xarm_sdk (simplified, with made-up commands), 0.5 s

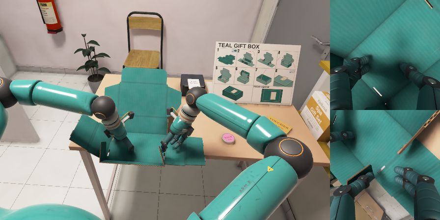R 506 -167 48, -13 30 -94, 78 -55 -29, 42, tips 0 -32 146, 12 27 146, -12 27 147. L 502 14 21, 23 -13 -97, -60 -80 -4, 64, tips 0 41 146, 12 -40 147, -12 -41 147. Base. Camera 6 -220 667, 74 12 -66, 19 -98 4
right.set_servo_cartesian([505.6, -166.6, 48.0, -163.2, -9.2, 52.0])
right.set_gripper_position(282)
right.move_thumb(0.0, -31.9, 146.2)
right.move_index(11.5, 27.0, 146.5)
right.move_middle(-11.5, 26.9, 146.8)
left.set_servo_cartesian([502.3, 13.7, 21.4, -177.7, -15.0, -37.4])
left.set_gripper_position(432)
left.move_thumb(0.0, 40.9, 145.5)
left.move_index(11.5, -39.9, 146.7)
left.move_middle(-11.5, -40.6, 146.5)
base.move(0.0, 0.0, 0.0)

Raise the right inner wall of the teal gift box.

right.set_servo_cartesian([519.3, -218.5, 49.9, -163.8, -6.3, 34.9])
right.set_gripper_position(324)
right.move_thumb(0.0, -33.4, 145.8)
right.move_index(11.5, 31.5, 146.5)
right.move_middle(-11.5, 31.4, 146.8)
left.set_servo_cartesian([502.3, 13.7, 3.6, -177.5, -14.4, -37.2])
left.set_gripper_position(451)
left.move_thumb(0.0, 46.1, 146.9)
left.move_index(11.5, -39.4, 146.8)
left.move_middle(-11.5, -35.7, 147.8)
base.move(0.1, 0.0, 0.0)
